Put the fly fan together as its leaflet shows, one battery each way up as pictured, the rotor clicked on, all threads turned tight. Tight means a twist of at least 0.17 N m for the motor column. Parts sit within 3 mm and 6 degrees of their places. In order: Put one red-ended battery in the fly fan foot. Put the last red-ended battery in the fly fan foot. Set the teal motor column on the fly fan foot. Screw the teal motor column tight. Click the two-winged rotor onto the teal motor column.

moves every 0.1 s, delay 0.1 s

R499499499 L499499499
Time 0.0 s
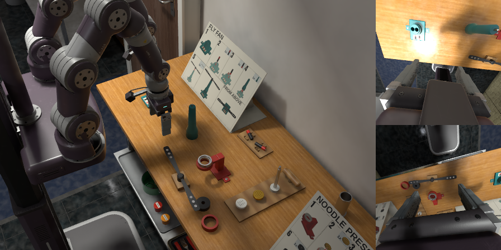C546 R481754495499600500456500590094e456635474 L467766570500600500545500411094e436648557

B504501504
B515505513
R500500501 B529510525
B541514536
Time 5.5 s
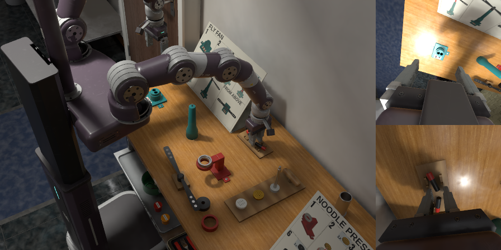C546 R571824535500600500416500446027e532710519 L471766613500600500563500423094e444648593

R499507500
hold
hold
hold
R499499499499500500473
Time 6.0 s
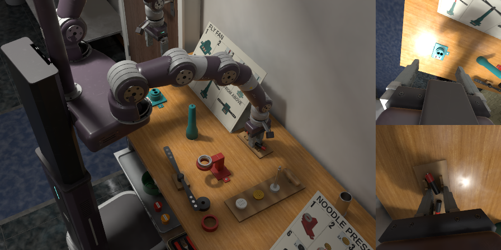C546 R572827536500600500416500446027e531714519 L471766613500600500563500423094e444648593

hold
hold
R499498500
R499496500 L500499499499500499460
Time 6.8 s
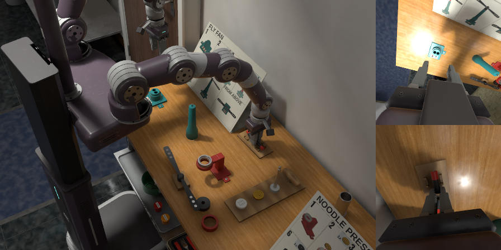C546 R571822536500600500415500447013e532709519 L474766610504600494563493423049e444648593

R488472506506525504500 L531491464479500483500
R485475508507532506500 L536489461477501481500
R480479510507535508500 L537488462477501480500
R477481512507535509500 L534488464478500481500
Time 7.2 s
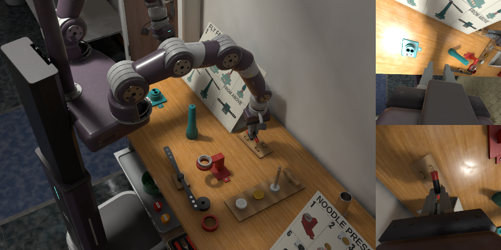C546 R567811538497600508402499479013e532696518 L487763596525591468558459429028e444651593

R475482514507535509500 L528494469482500485500
R474483514506535510500 L521500475487500489500
R474484513506534512500 L514505482
R474484513506534513500 L508508488497499497500
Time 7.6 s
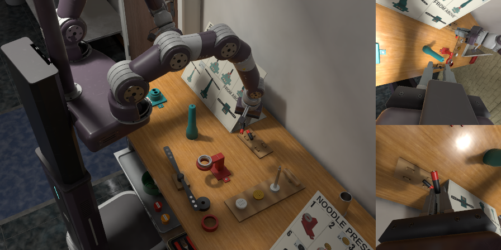C546 R557803544492598520405487529013e529687518 L500760583542573447546432443028e448658594

R474483514505534514500 L503505494
R474483514505534515500
R473484514504533516500
R473484514504532517500
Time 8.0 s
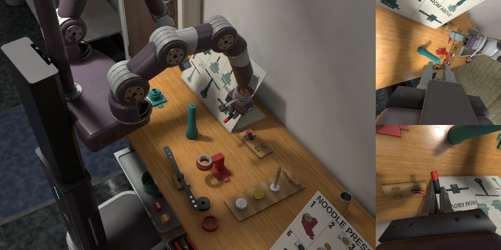C546 R547797549487594532435467569013e526680518 L503763580544571445544429445028e450661594

R473484514504532518500 L499500499
R473483515503532519500
R473484515502531520500
R472484516502530521500
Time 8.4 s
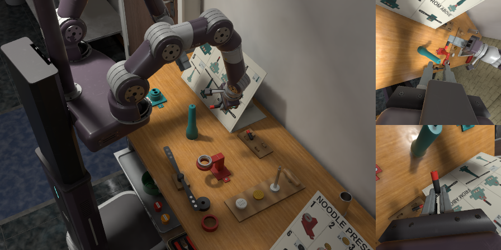C546 R536790555482588543484454587013e523675519 L503763579544571445544429445028e450661594

R471485516502530522500
R471485516502529522500
R472485515501528523500
R472485515501528524500e497494508 Le499501500
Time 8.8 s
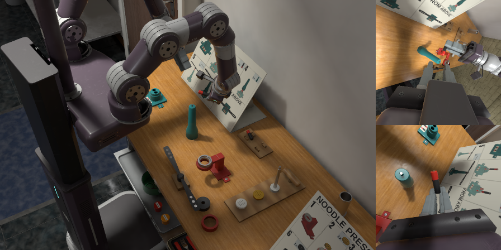C546 R524784562477581554536456582013e519671520 L502763579544571445544429445028e450661594

R472485515501526525500
R474486514500523523500
R479489511500518519500
R486492507500512513500
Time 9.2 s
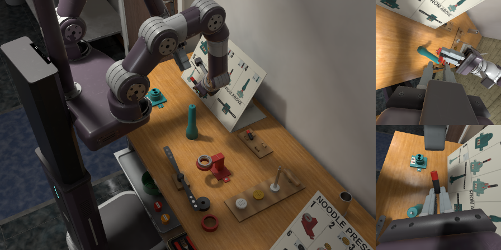C546 R513778568473573563577476560013e517668524 L502763579544571445544429445028e450661594

R493496503500506507500
R497498501
hold
hold
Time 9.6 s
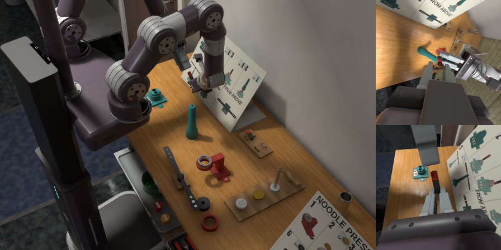C546 R510776570472570566585486550013e516668525 L502763580544571445544429445028e450661594

hold
hold
R499499499 L498498499
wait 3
L504503496
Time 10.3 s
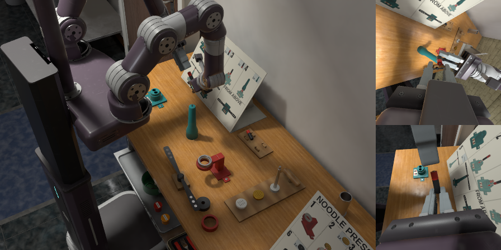C546 R510776570472570566585486551013e516668525 L502763579544571445544429445028e450661594

L509507492
L509509490
L506509491
L503505495
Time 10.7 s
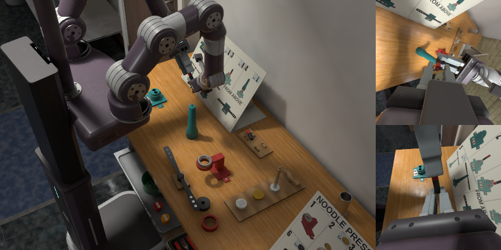C546 R510776570472570566585486551013e516668525 L506766576544571445544429445028e452664592

hold
hold
L499499500500500500472
hold
L499500499
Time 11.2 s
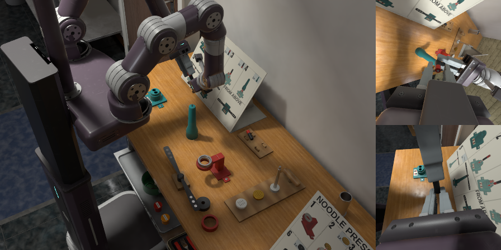C546 R510776570472570566585486551013e516668525 L506767576544571445545429445016e453665592

hold
hold
hold
R499499500501500500513
hold
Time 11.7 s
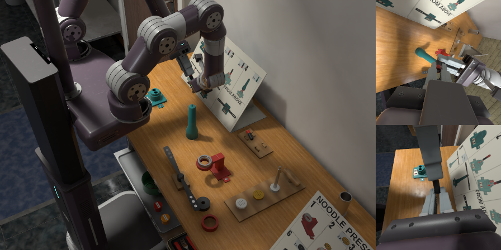C546 R510776570472570566585486551013e516668525 L506767576544571445545429445012e453665592

hold
hold
R500495495 L497496502
R504487487 L494491506
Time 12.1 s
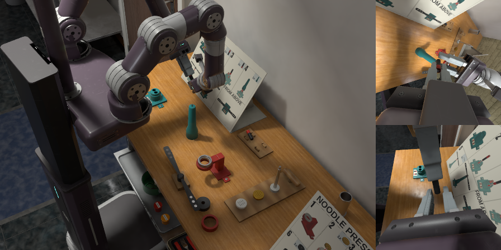C546 R510776570472569567585486551026e516668525 L506767576544571445545429445012e453665592

R511486478498497497500 L491488509
R520492470496492491500 L489490510501500501500
R530503466493486486535 L485498512505501504500
R539514465491480482500 L479510516509501507500
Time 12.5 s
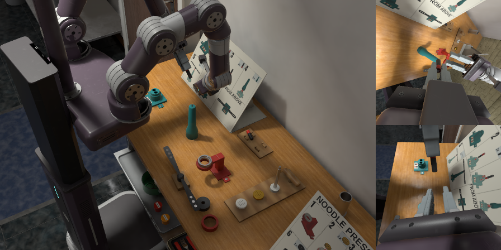C546 R516772560473574562579481558026e518662518 L502763580544572446545431444012e450662593

R545523471489476480500 L472521521513500510500
R547530480488474480500 L463530525517500514500
R547534486488473482500 L458534528520500516500
R547536490488473484500 L455535530521500517500
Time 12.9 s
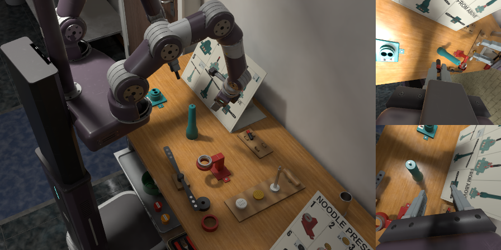C546 R535783549476588541547474584061e523666514 L490773589530587462555451432012e448660595

R547536491488472485500 L455534530521500517500
R547536491487471487500 L456533530521500517500
R545536493487472489500 L462532525519500514500
R541538497487473491500 L472531518514500510500
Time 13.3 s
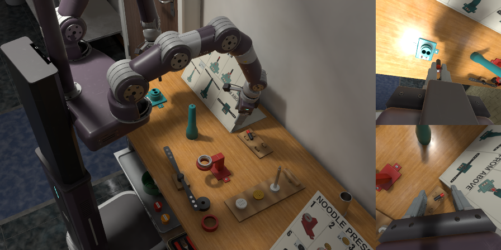C546 R555798545481597516504485599061e530682519 L472788602508599489562486423012e451663597

R532538501489477493500 L482528510509500507500
R521536504492484495500 L490524504
R510531504495490496500 L495516500502500501500
R503525502 L497506499
